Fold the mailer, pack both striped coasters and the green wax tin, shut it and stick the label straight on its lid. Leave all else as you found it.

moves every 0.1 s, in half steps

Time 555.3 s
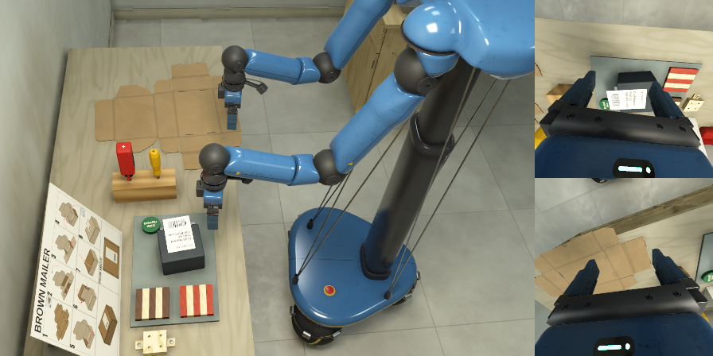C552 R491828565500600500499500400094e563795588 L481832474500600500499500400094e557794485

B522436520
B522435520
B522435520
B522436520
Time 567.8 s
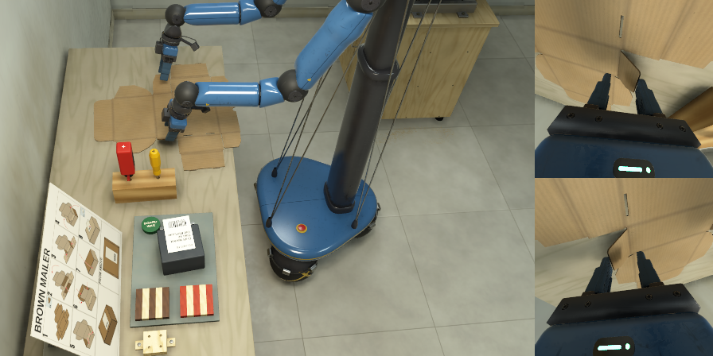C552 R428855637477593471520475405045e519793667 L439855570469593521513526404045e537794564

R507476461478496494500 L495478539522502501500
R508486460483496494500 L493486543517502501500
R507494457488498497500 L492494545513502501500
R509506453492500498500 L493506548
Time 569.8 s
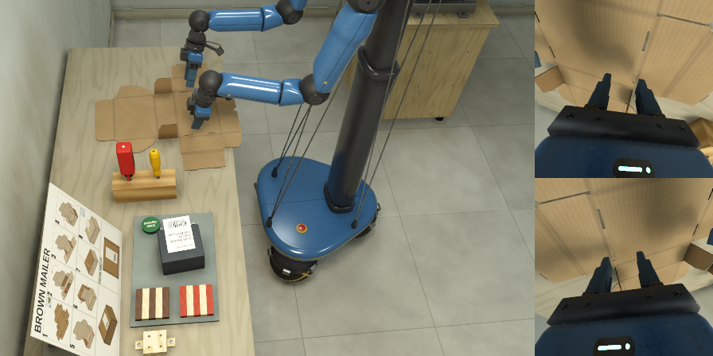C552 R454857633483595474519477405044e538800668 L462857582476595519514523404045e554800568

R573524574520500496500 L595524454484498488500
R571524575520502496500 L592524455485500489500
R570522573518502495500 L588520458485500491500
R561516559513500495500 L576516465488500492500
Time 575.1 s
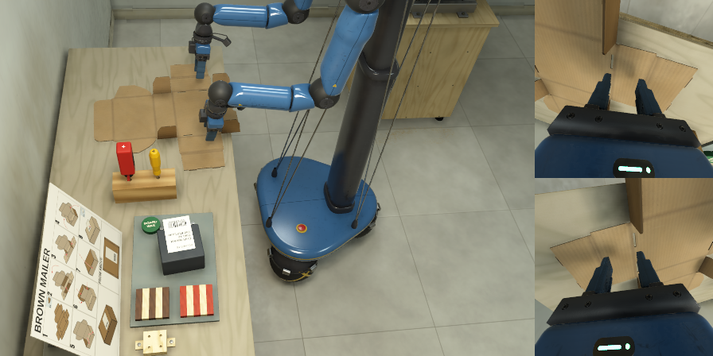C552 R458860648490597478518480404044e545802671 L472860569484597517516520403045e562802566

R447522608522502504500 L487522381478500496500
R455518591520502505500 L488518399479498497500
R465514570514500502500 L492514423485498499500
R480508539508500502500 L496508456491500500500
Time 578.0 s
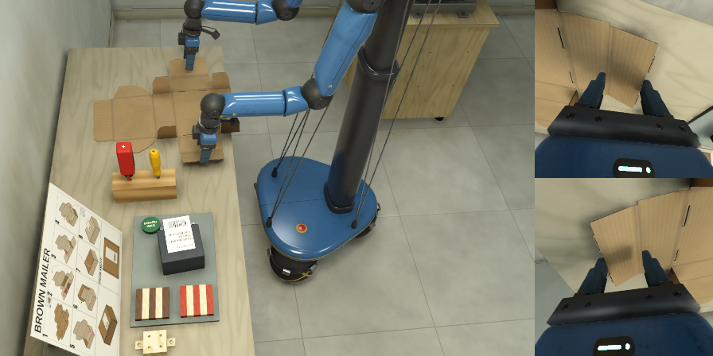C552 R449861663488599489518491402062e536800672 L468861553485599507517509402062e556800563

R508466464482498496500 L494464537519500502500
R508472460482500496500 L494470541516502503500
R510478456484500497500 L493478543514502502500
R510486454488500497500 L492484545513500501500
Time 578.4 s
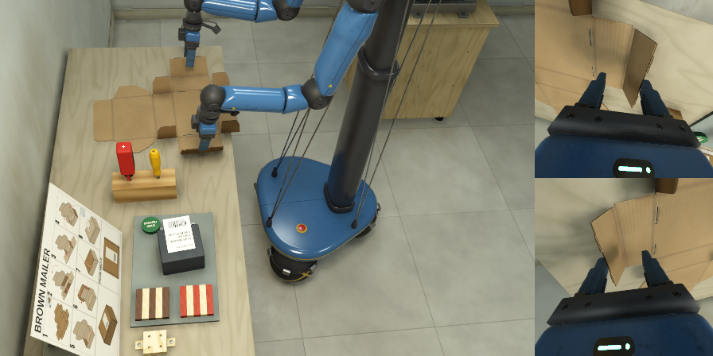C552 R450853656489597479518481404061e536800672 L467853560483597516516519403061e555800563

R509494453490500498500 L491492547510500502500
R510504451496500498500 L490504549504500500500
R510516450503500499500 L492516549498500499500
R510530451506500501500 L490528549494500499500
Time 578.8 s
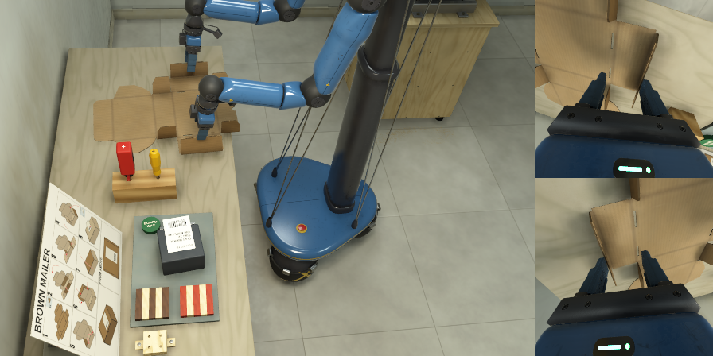C552 R452852646490597479518481404060e536800670 L465852570483597517516520403060e554800565

R508540455509500500500 L491540547490500498500
R508548460511500501500 L492548540488498497500
R507554466513502501500 L494554532486498496500
R500540471510502502500 L491540529490500498500
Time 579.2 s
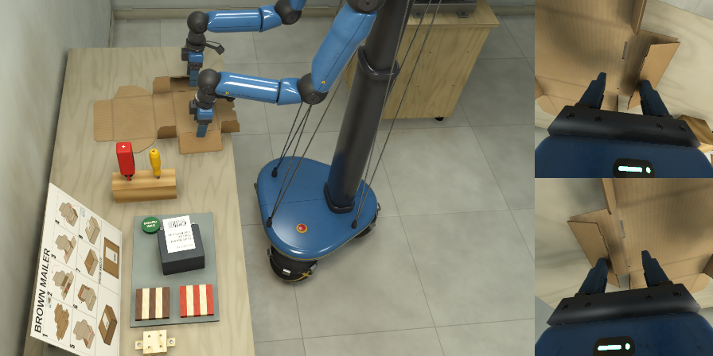C552 R454859638489598486518489402060e537800667 L464859578485598509517511402061e552800569

R503532479508500502500 L497532521492500498500
R506522487 L501522512
R504508497502500501500 L503508504
R499480517 L503480484
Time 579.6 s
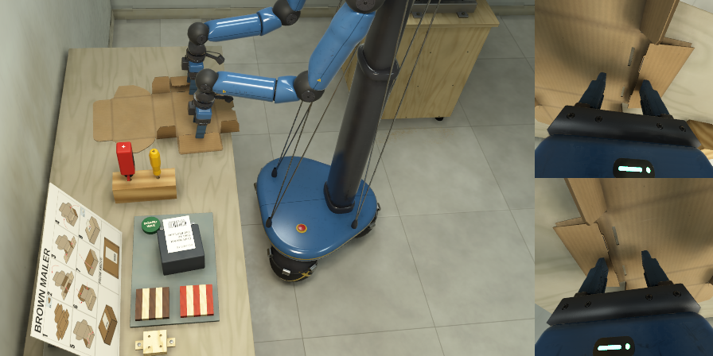C552 R454866634487599492518495402060e536799665 L463865582486599503517506402061e550799570

R495456535 L506454463
R490450549 L508450451
R491456553 L511456448
R495456535 L507456466
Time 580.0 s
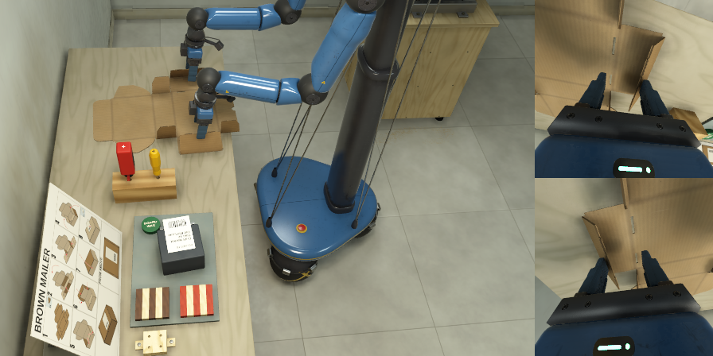C552 R452857642487599492518494402060e537800668 L464857574485599504517506402061e553800567

R501454512500494500528 L501456494500504500500
R521468499505464503500 L495472529499528502500
R542488495510434502500 L489494557498554504534
R554498494513420501500 L487502569498566504500
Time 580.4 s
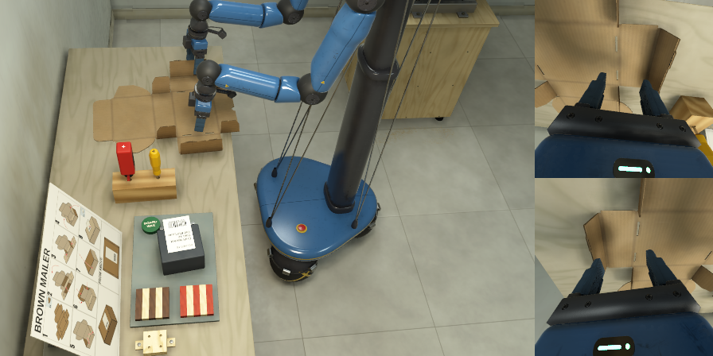C552 R457849645488599492543498410081e541801669 L464850577485599506496506400061e552800568

R554498494514416504500 L489504575500570504500
R552500493512416503500 L489506575500570504500
R553500492513418501500 L488508574500572504500
R552498493513418501500 L489516570500572504500
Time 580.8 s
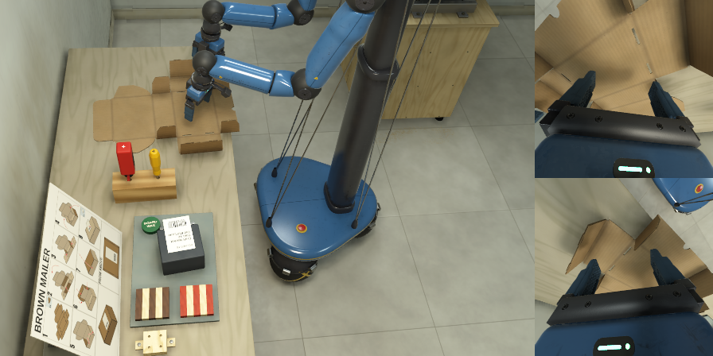C552 R469849643490599495588507454088e550802670 L461851594488598513444504417094e547798572

R552500493512418503500 L491524566500570504500
R549510494512422503500 L492534560500570504500
R546522495510432502500 L493540552502568505500
R530542497506460501500 L495546539502562505500
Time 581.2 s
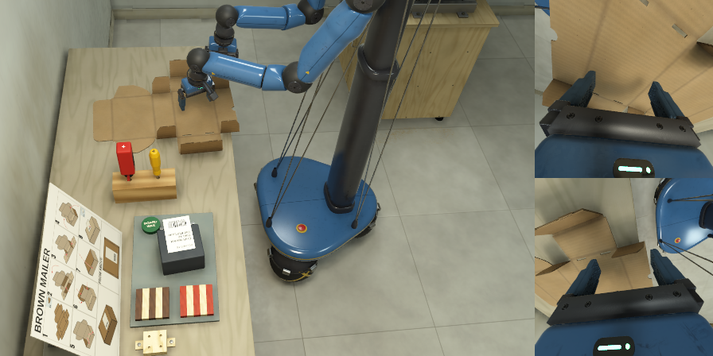C552 R480851642489599498599511512088e559803673 L459859607493598519409502458094e540795576

R512554499 L498546528500554504500
R503536499 L499528513499532502500
R500512500 L498508504
hold
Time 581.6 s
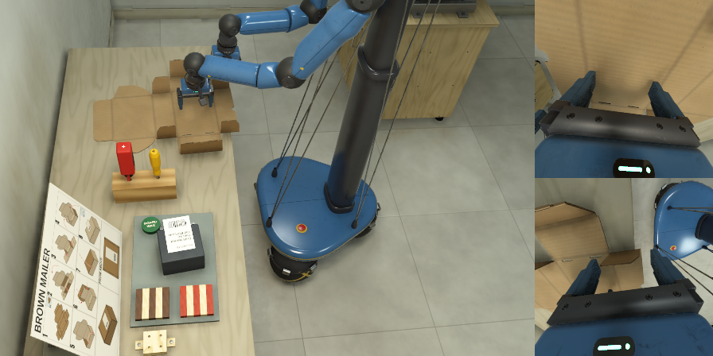C552 R481859642490599499598510517088e561803674 L459865611497598520402500482094e536793578

hold
hold
hold
hold
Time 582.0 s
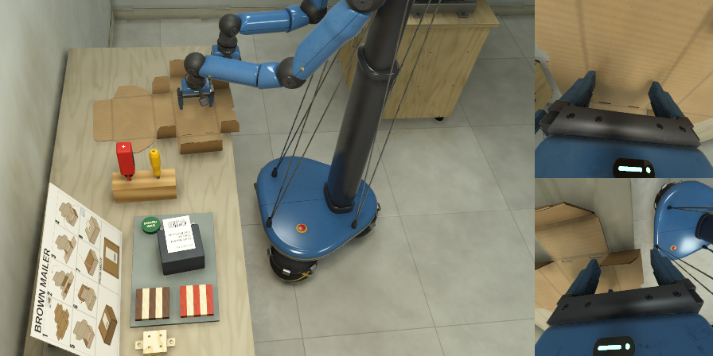C552 R481859642490599499598510517088e561803674 L459865611497598520402500482094e537793578

R500498500 L503498499
L503498499
hold
hold
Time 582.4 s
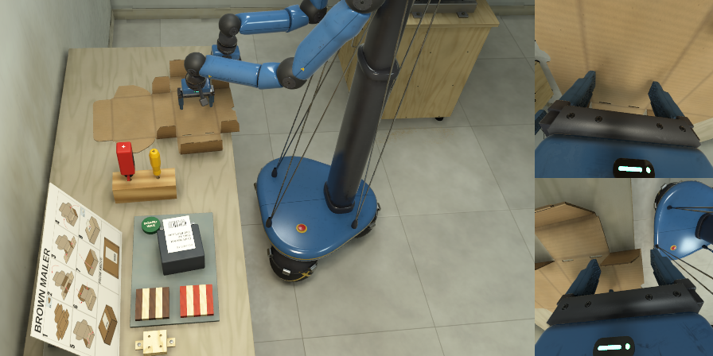C552 R481858642490599499598510517088e561803674 L459865611497598520402500482094e537794578

R494516499500498500500 L499516502
R487528500498498499500 L496532503502502501500
R478520499 L496536503
R474504494 L497532501
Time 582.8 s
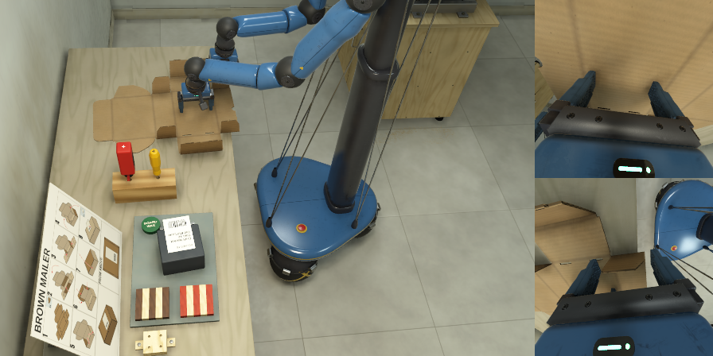C552 R479862642490600498598510518088e558803673 L459869611497598521401500483094e535793578

R480494495 L503530499
R486488498 L504536500
R480482500 L506538501
R472478498
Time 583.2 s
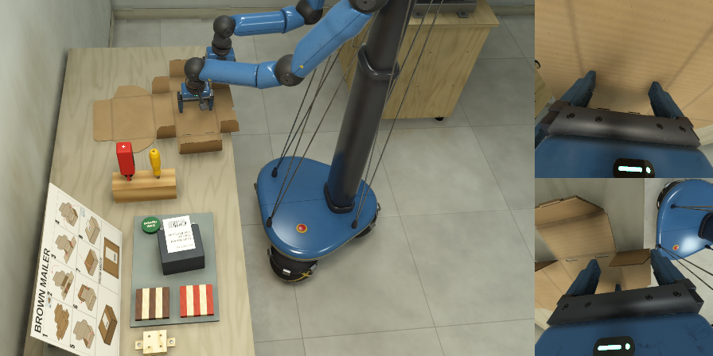C552 R476860641490599498598511518088e555802672 L458870611496598521401500483094e534792578

R463476494500498496500
R455476492501498494500
R449482491502500492500
R443490491502500492500 L508536502
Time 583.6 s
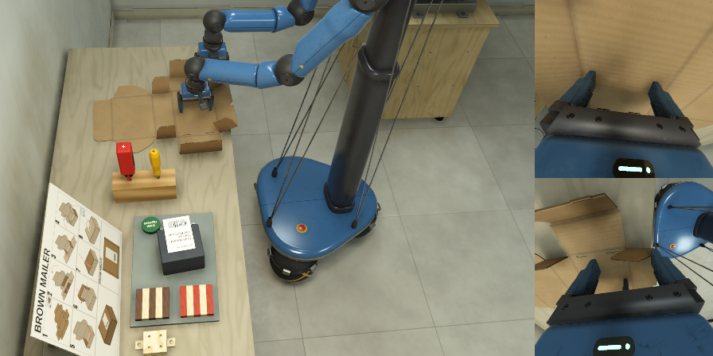C552 R471855640494600499598506518089e546801668 L458870611496598520401500483094e534792578

R441496490501500494500 L506534501
R443502491500500496500 L506530501
R449510491 L504524500
R453516491 L503518499
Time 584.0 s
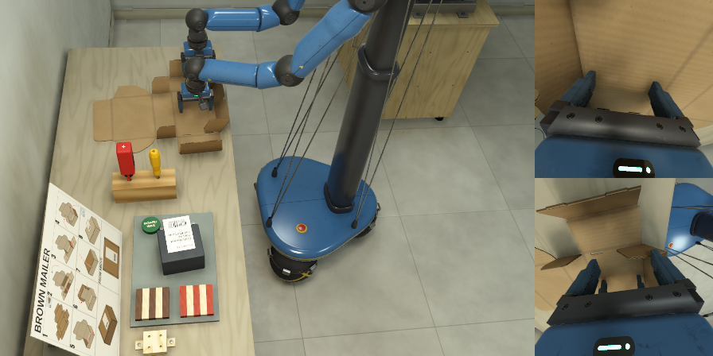C552 R459852638501600500598499518089e533798664 L458870611496598520401500483094e534792578

R463520494
R473522496 L502510501
R486520498 L502472501
R497520501 L504426500
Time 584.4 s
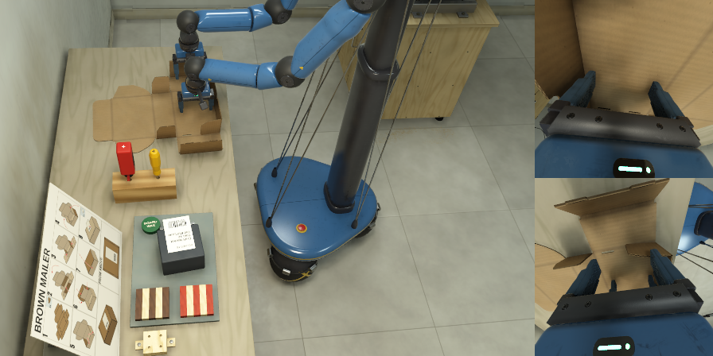C552 R453854637501600500598499518088e528797663 L459868611497598521401500483094e536793578

L504398502
L514404502
L531434505
L540468508
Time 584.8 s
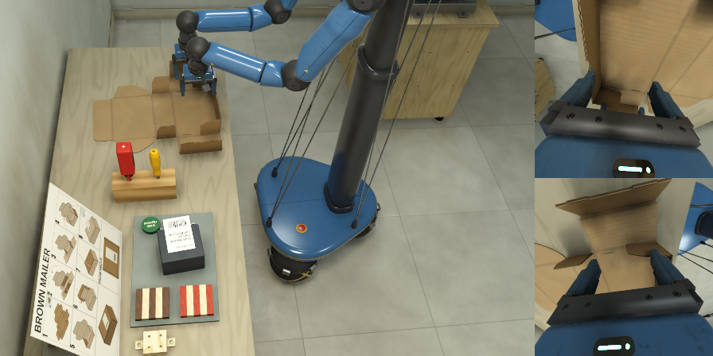C552 R453854637501600500598499518088e528797663 L462848612496598521402499483094e541795577

L534498507
L522522504
L510548502
L501566503
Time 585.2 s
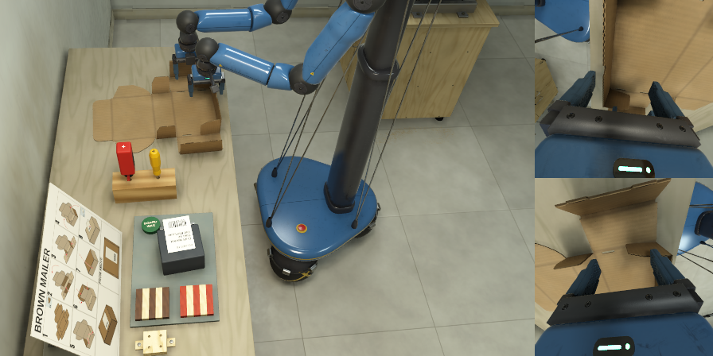C552 R453854637501600500598499518088e528797663 L468853613496598521401500483094e546797576

L493570501
L487564499
L488550497
L492536498
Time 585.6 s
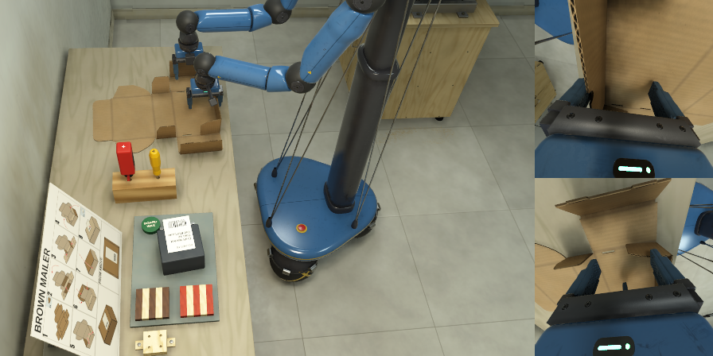C552 R453854637501600500598499518088e528797663 L466867613497598521401500483094e544796577

L494524499
R502512501 L494518499
R482490496500500504500 L496516500
R455468492499500506500 L498516499
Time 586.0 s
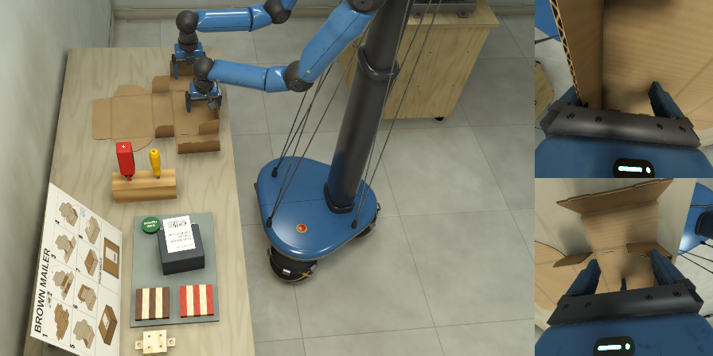C552 R452853636500600500598500518088e527796662 L465870612495598521402499483094e542796577

R418468486498500508500 L502516501
R398490483498500508500
R400516482498500508500
R418538486
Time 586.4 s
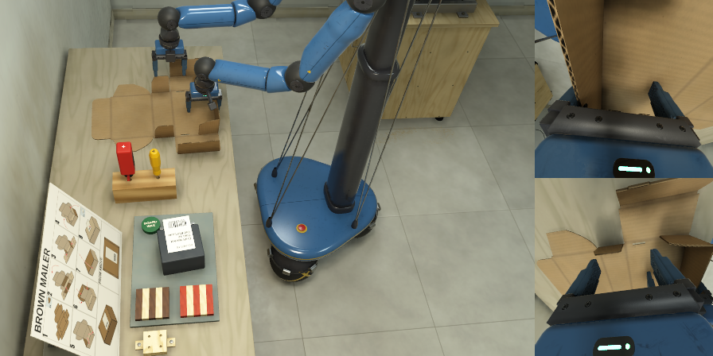C552 R432850633494600499598506518088e511788658 L465870613494598520402498483094e543796577

R453552491
R484556497499500502500
R498538499
hold
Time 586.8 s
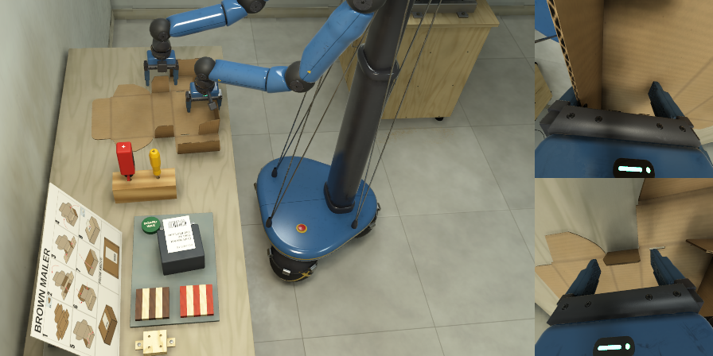C552 R427860632494600499598506518088e504783656 L465870613494598520402497483094e543796577

hold
hold
hold
R496504500
R494506499
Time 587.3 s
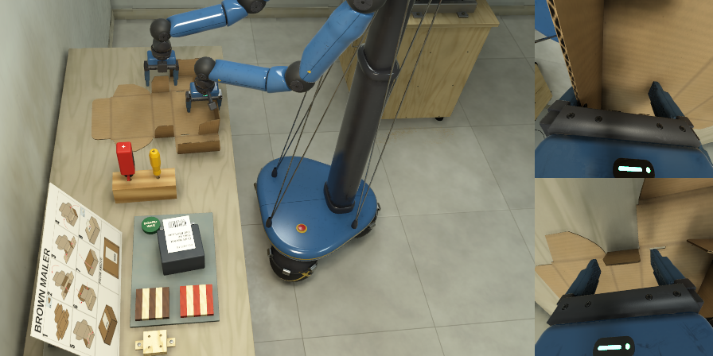C552 R427860632493600498598507518088e504783656 L465870613494598520402497483094e543796577

hold
R496504500
hold
hold
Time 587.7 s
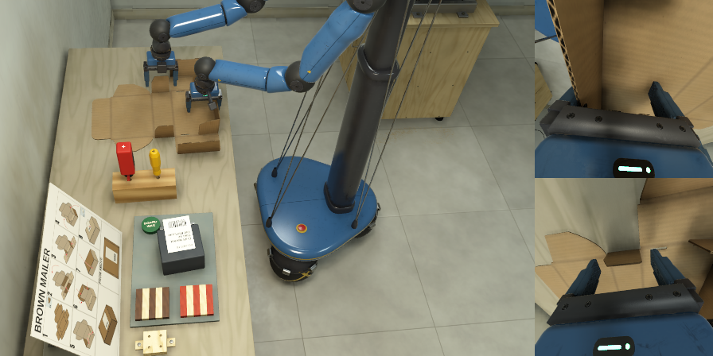C552 R426861632493600498598507518088e504782656 L465870613494598520402497483094e543796577

R497516505500504500500 L502518501
R502528510500506500500 L500524500
R511522510 L500528500
R519508507 L500532500
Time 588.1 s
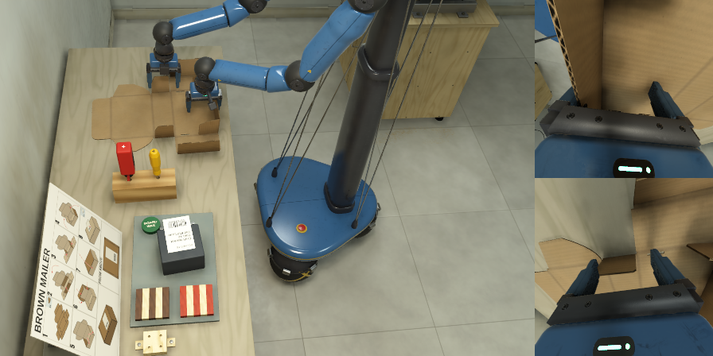C552 R429864633492600499598508516089e505783657 L465870613494598520402497483094e542796577

R514498504 L498534499
R512496503
R516490503 L496534498
R522486504
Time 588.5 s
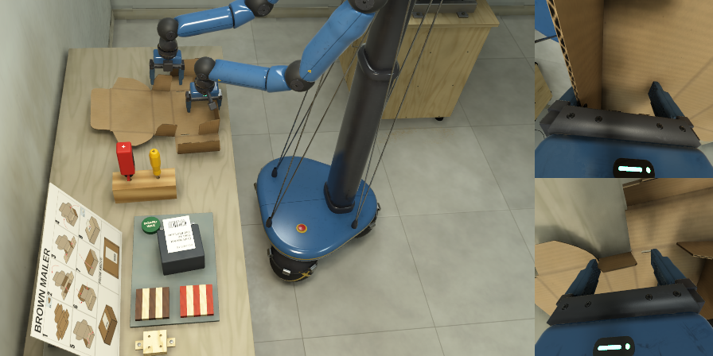C552 R432859634491600498598510516090e510787658 L465870613494598520402497483094e542796577

R531484505502500492500
R539484507503500488500
R542488509502500486500
R547496509502500486500
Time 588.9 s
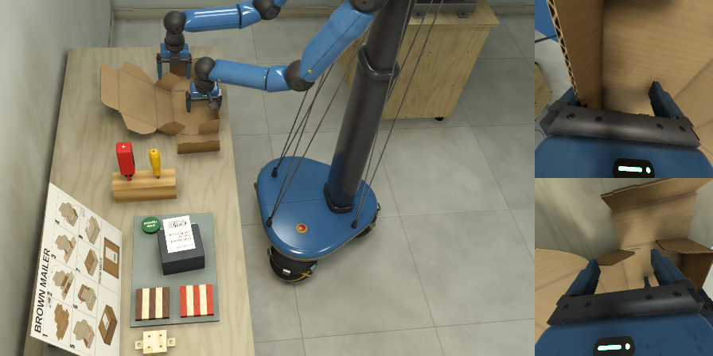C552 R439853635494600499599506515089e517791660 L465870613494598520402497483094e542796577

R547504509501500487500 L496530498
R547510509501500487487 L498526499
R542516509 L500520500
R539522507 L500516500
